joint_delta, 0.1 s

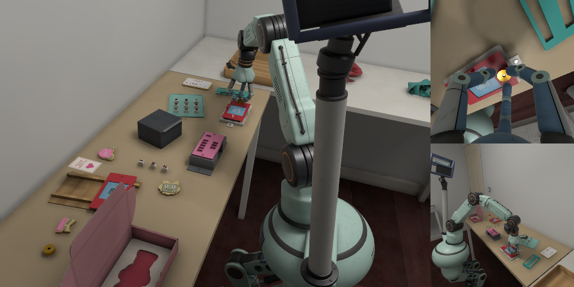R joints 62 34 79 11 61 84, 265 -511 900, 1 -1 -100, -88 -48 -1, 27, tips 0 -22 146, 21 4 145, -12 18 145. Torso joints 178. Base. Camera 16 793 1595, 21 -79 -58, -95 -30 7

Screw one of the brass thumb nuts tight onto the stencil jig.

R466420580490434498501t500500499i501502501m496499501 B500500500
